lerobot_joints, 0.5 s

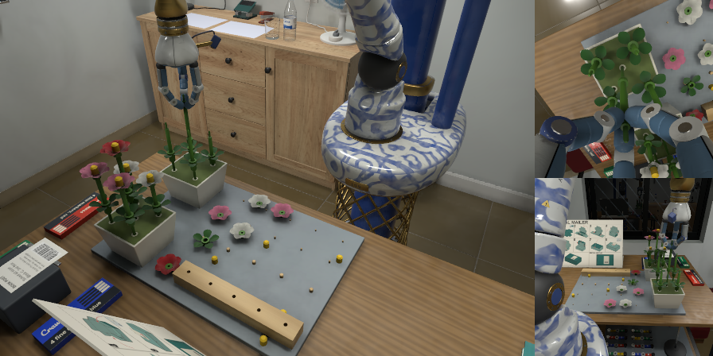R joints 11 27 -45 90 21 72 -97, 406 -322 1048, 2 2 -100, 79 61 3, 2, tips 0 -8 146, 9 5 146, -8 5 146. Torso joints 523. Base. Camera 968 263 1426, -67 -44 -60, -54 84 -1
{"j1.pos": 11.4, "j2.pos": 27.0, "j3.pos": -44.6, "j4.pos": 89.8, "j5.pos": 21.2, "j6.pos": 71.6, "j7.pos": -97.1, "grip.pos": 1, "thumb_x.pos": 0.0, "thumb_y.pos": -8.0, "thumb_z.pos": 145.8, "index_x.pos": 8.6, "index_y.pos": 4.8, "index_z.pos": 146.2, "middle_x.pos": -7.6, "middle_y.pos": 4.7, "middle_z.pos": 146.3, "t1.pos": 522.5, "forward.pos": 0.0, "left.pos": 0.0, "turn_left.pos": 0.0}

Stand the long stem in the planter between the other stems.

{"j1.pos": 11.6, "j2.pos": 27.6, "j3.pos": -44.1, "j4.pos": 91.0, "j5.pos": 21.7, "j6.pos": 69.8, "j7.pos": -97.6, "grip.pos": 17, "thumb_x.pos": 0.0, "thumb_y.pos": 12.1, "thumb_z.pos": 132.7, "index_x.pos": -20.3, "index_y.pos": -11.3, "index_z.pos": 121.3, "middle_x.pos": 21.9, "middle_y.pos": -10.1, "middle_z.pos": 121.4, "t1.pos": 522.5, "forward.pos": 0.0, "left.pos": 0.0, "turn_left.pos": 0.0}
